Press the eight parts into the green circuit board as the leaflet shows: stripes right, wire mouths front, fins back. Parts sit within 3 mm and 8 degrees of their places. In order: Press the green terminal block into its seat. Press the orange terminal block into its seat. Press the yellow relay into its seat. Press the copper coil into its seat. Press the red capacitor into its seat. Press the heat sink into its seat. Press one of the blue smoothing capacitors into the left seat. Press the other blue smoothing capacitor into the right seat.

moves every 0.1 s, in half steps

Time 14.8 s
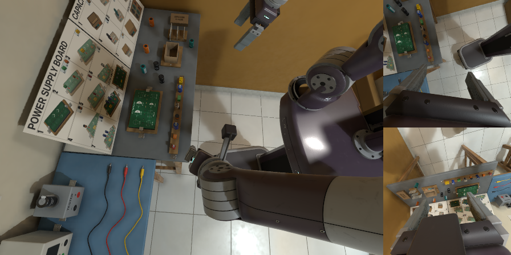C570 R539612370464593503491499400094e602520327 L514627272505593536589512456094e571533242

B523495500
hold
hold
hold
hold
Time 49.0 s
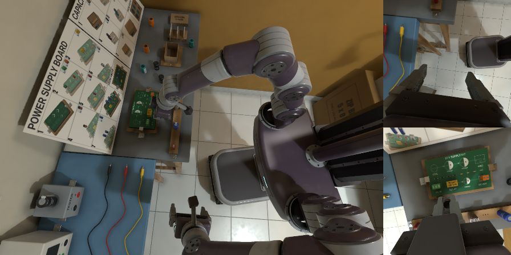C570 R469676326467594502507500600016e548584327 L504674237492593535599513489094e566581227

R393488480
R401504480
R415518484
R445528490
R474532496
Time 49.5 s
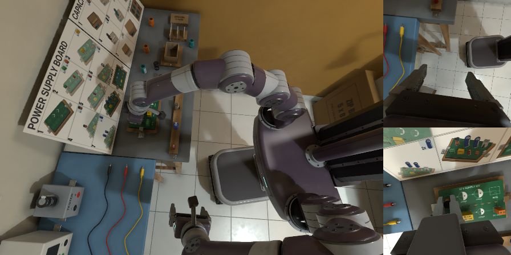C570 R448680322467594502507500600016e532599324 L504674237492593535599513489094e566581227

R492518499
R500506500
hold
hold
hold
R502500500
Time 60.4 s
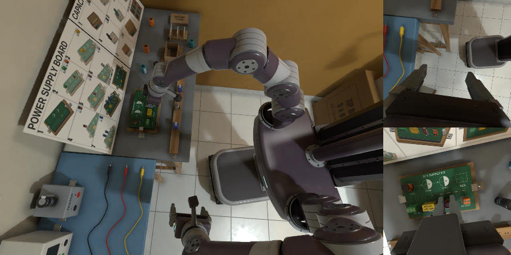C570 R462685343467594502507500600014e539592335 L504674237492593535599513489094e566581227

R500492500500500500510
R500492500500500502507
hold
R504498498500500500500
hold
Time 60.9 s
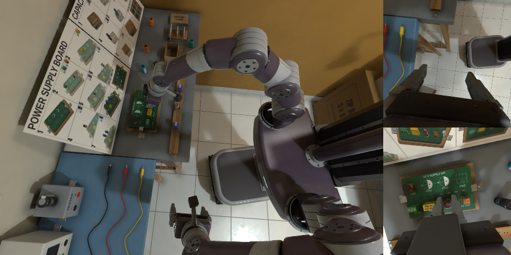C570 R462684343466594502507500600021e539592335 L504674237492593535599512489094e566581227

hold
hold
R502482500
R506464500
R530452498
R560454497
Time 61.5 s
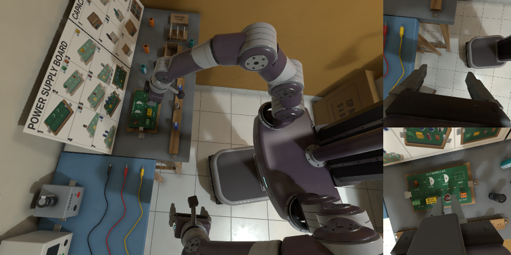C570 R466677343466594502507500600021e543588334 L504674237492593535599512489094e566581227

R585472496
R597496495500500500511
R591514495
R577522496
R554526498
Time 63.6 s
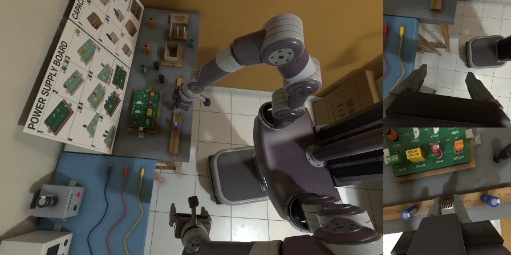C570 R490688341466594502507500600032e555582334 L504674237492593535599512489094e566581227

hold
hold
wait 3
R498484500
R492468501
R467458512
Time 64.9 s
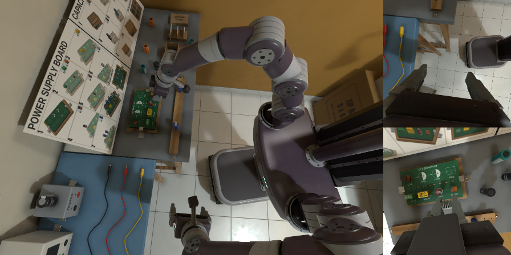C570 R467676349467595502507501600023e545587337 L504674237492593535599513489094e566581227

R405504531
R420518526
R449528516
R475530508
R494518504
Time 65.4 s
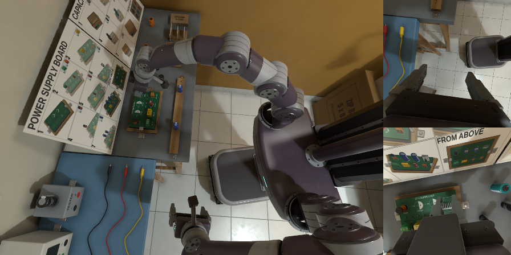C570 R449681355466594502507500600023e532601341 L504674237492593535599512489094e566581227

R500504500
hold
R502498498
hold
hold
R502500500
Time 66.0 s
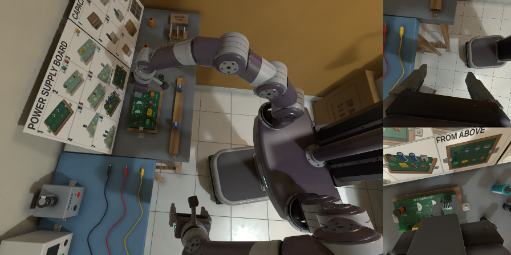C570 R449682355466594502507500600023e532602341 L504674237492593535599512489094e566581227

R502502498
R502504498
R504506498
R504508500
R502510500
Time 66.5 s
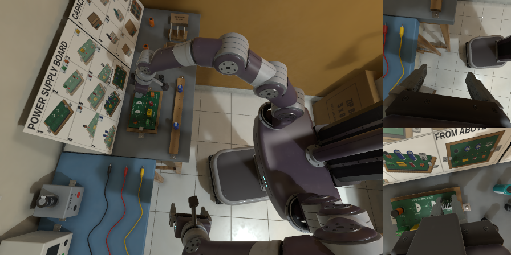C570 R449684355465594502507500600023e531602341 L505674237492593535599512489094e566581227

hold
hold
R502510498
R502516498
R502520500
R502524500
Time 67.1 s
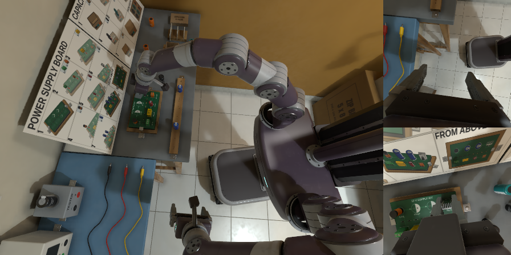C570 R449685355465594503507500600023e531603341 L505674237492593536599513489094e566581227

R502524500
hold
R502514498
R502504498
R502498498
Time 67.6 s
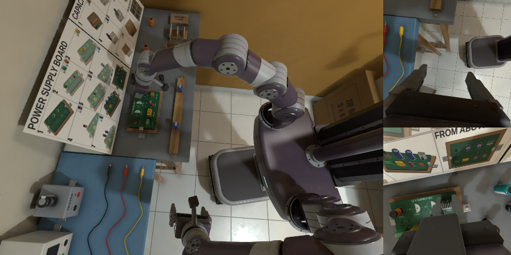C570 R449685355466594503507500600023e531603341 L504674237492593536599512489094e566581227

R502494498
R502492498
hold
hold
R502492498500500500510
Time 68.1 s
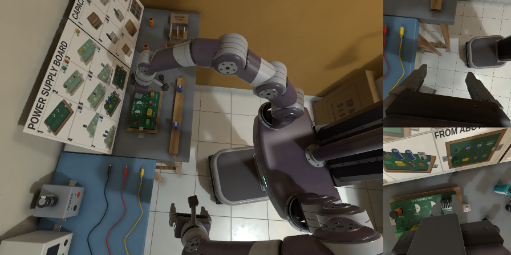C570 R449685355465594503507500600025e531603341 L504674237492593535599512489094e566581227

R502492498500500500507
hold
hold
hold
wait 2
R502478500
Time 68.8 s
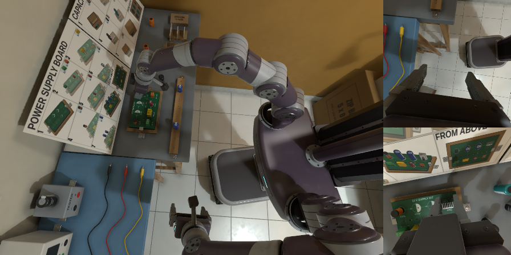C570 R449684355466594502507500600030e531603341 L504674237492593535599512489094e566581227

R504454500
R511428493
R519412483
R541420463
R564438445
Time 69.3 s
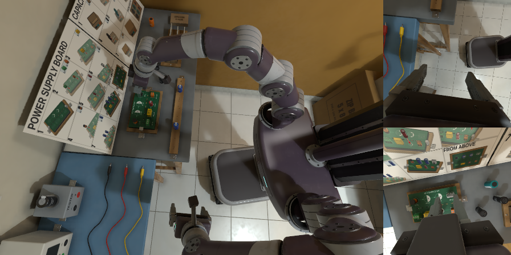C570 R453667351465594503507500600030e539592338 L504674237492593535599512489094e566581227

R577462432
R584480426
R586500426
R586512428
R584526428
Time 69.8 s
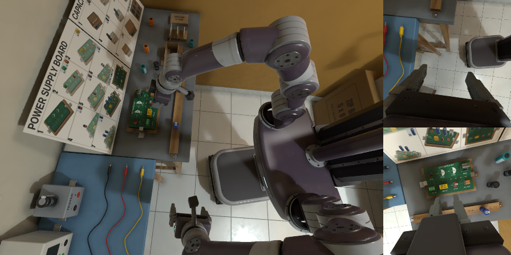C570 R474663332465594503508500600030e557579329 L505674237492593535599512489094e566581227

R579540432
R568554443
R553562456e497498482 Le500502500
R534556472
R517542487
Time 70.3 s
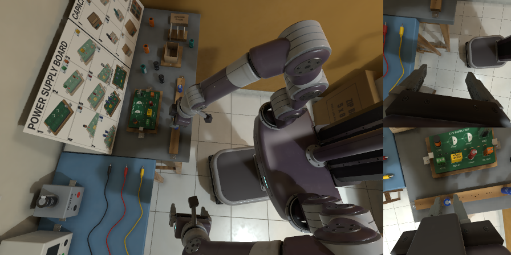C570 R489677319465594503508500600030e561577324 L505674237492593536599512489094e566581227

R508522497
R504506498
hold
hold
hold
R502504500
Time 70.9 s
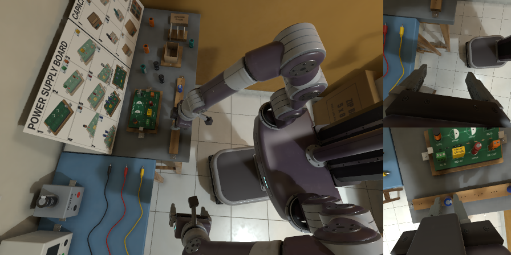C570 R490680318466594503507500600030e560578323 L505674237492593536599512489094e566581227

R502514500
R502528500
R502536500
R502526500
R502512500
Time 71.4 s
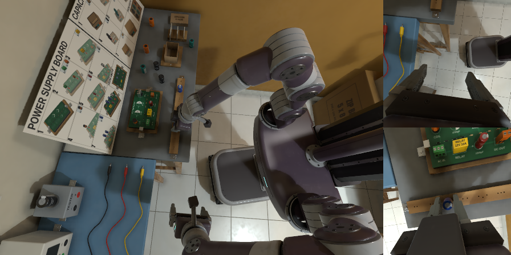C570 R490687318466594503507500600030e555580323 L504674237492593536599512489094e566581227

hold
hold
hold
R502498500500500500470
hold
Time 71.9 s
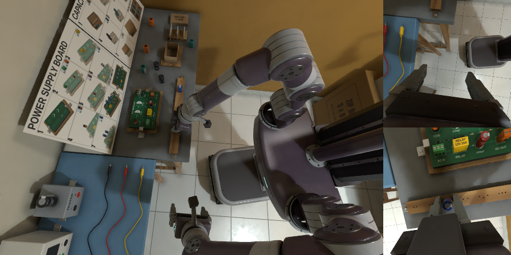C570 R490687318466594503507500600020e555581323 L504674237492593536599512489094e566581227

hold
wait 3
R500486500
R498472502
R481460509
R461454515
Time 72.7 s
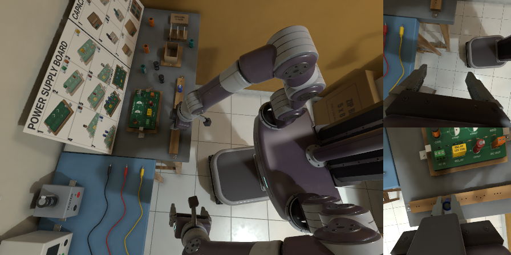C570 R488682319466594502507500600020e557579323 L505674237492593536599513489094e566581227

R436456521
R420462528
R411474531
R409482533
R409492533
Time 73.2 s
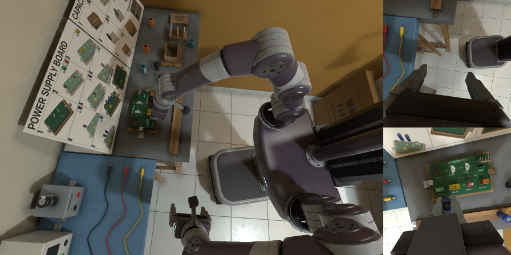C570 R467674326467594502507500600020e546585327 L504674237492593536599513489094e566581227

R411502531
R424516526
R438526521
R463530513
R483528507
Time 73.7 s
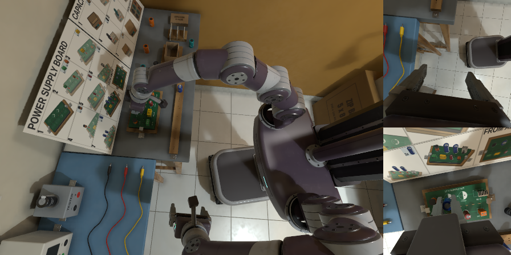C570 R449678333467594502507500600020e532598330 L504674237492593535599513489094e566581227

R496516502
hold
hold
hold
R502500500
R502504500
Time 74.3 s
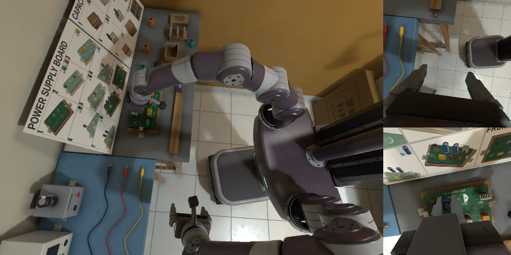C570 R448681333466594502507500600020e531600330 L504674237492593535599512489094e566581227

R504506500
R504506498
R502506498
R502510500
R502508500
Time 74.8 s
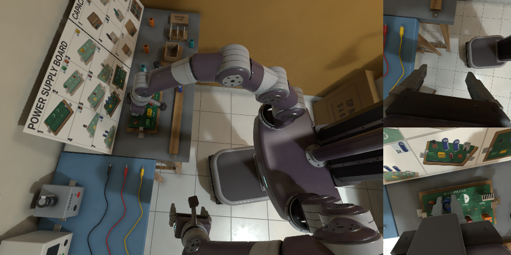C570 R448683333466594503507500600020e531600330 L505674237492593535599512489094e566581227

hold
hold
R502510500
R502516500
R502522500
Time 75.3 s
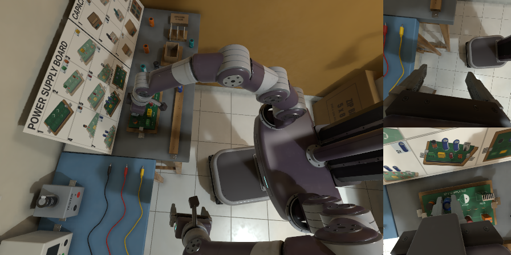C570 R448683333465594503507500600020e531601330 L505674237492593536599513489094e566581227

R502526500
hold
R502522500
R502514500
R502506500
R502500500
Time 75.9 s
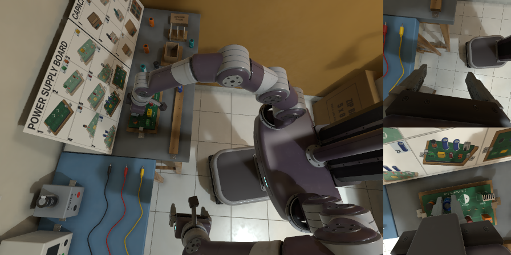C570 R448683333466594502507500600020e531601330 L505674237492593536599512489094e566581227

R502494500
hold
hold
R502494500500500500510
R502494500500500500507
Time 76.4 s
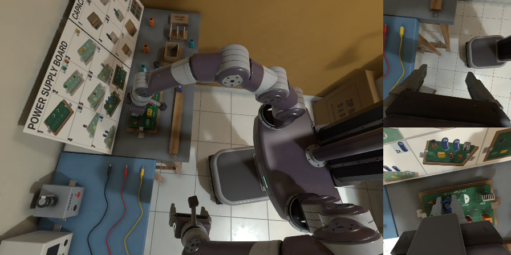C570 R448683333465594502507500600031e531600330 L504674237492593535599512489094e566581227

hold
hold
hold
hold
R502478498
R504454500
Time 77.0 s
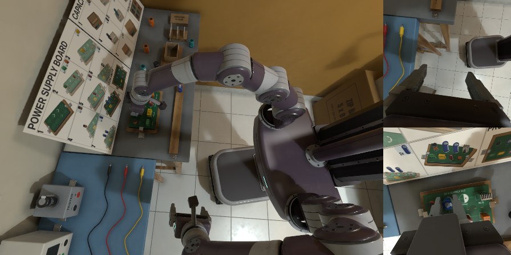C570 R448680333466594502507500600027e531600330 L504674237492593535599512489094e566581227

R512428505
R521414514
R546424532
R570446549500500500503
R586470559
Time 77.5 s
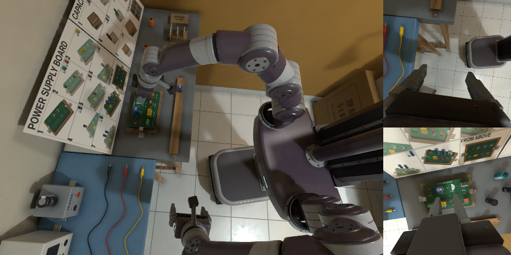C570 R459662341465593502507500600030e543587332 L505674237492593536599512489094e566581227

R592488563
R591504565
R592516563
R592530561
R588538559
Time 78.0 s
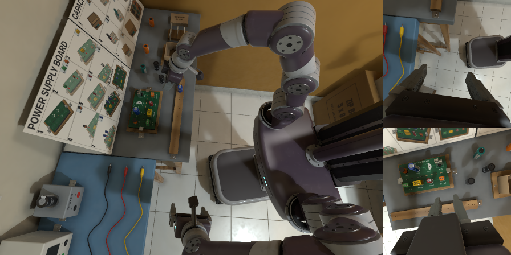C570 R483666357464593502507500600030e560577338 L505674237492593536599512489094e566581227

R574550550
R557556538
R536554523
R517542507500500498500
R506522500
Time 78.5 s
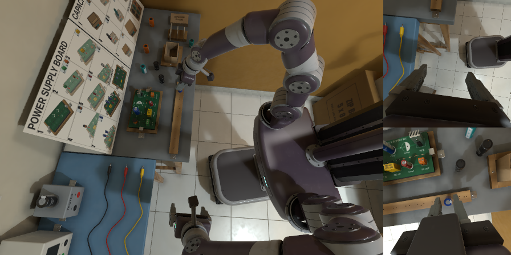C570 R493679364465594502507501600030e561579343 L504674237492593535599512489094e566581227

hold
hold
hold
R502506500
R502514498
R502528498
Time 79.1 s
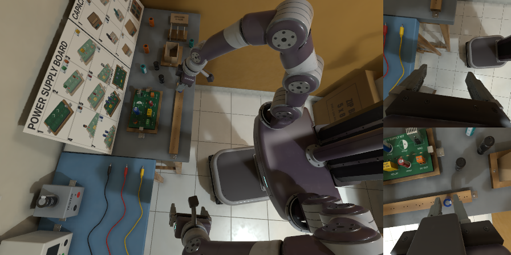C570 R493681364465594502507500600030e560580343 L505674237492593535599512489094e566581227

R502536500502500500500
R502526500
R502510498
R502500498
hold
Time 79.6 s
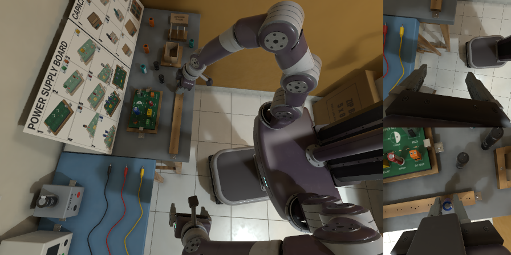C570 R493687364466594503507500600030e557582344 L504674237492593535599512489094e566581227

R502498500500500500469
hold
hold
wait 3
R500486498
R494472496
